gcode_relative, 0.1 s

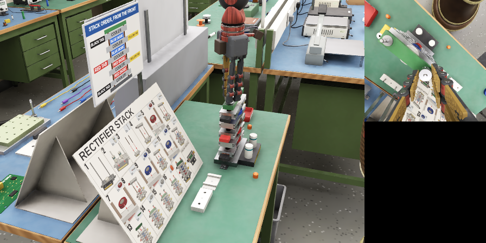R 556 -159 243, 0 0 -100, -41 91 0, 28. Camera 665 861 703, 3 -88 -48, -100 -2 -2

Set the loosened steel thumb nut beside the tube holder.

G91 G1 X0.0 Y0.0 Z0.0 A0.0 B0.0 C11.5 S0.0
